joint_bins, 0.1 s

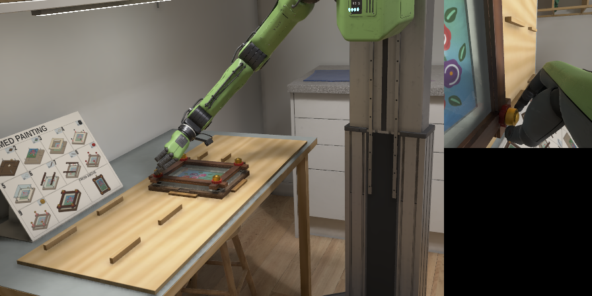R joints -21 47 61 14 -10, 352 -603 79, 41 -65 -65, 85 53 0, 13, tips 15 27 125, 15 67 126, 6 43 74, -10 40 66. Torso joints 887. Base. Camera 1536 530 648, -77 -56 -30, -57 82 -7

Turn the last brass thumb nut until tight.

128 128 129 125 130 18 128 129 128 128 128 128 128 128 128 128 128 128 128 128 128 128
